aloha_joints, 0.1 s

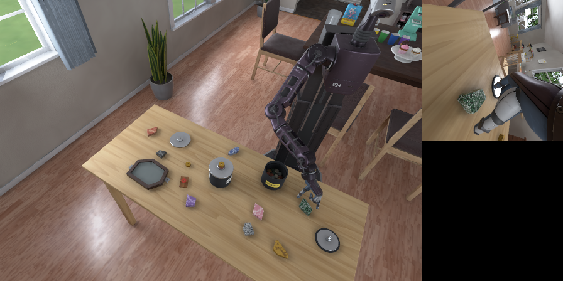R joints 44 30 -65 77 36 -34 -24, 593 -89 54, 48 -22 -85, 43 90 0, 54, tips 13 -6 104, 13 85 105, 5 37 63, -8 34 55, -18 32 50. Torso joints 779. Base. Camera 1172 -442 1049, -64 -11 -76, -20 98 2
[0.759, 0.521, -1.131, 1.351, 0.630, -0.602, -0.426, 0.67, 0.013, -0.006, 0.104, 0.013, 0.085, 0.105, 0.005, 0.037, 0.063, -0.008, 0.034, 0.055, -0.018, 0.032, 0.050, 0.779, 0.000, 0.000, 0.000]

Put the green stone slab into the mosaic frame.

[0.757, 0.518, -1.132, 1.343, 0.629, -0.595, -0.428, 0.67, 0.013, -0.006, 0.104, 0.013, 0.084, 0.105, 0.006, 0.037, 0.063, -0.009, 0.033, 0.055, -0.018, 0.032, 0.050, 0.779, 0.000, 0.000, 0.000]
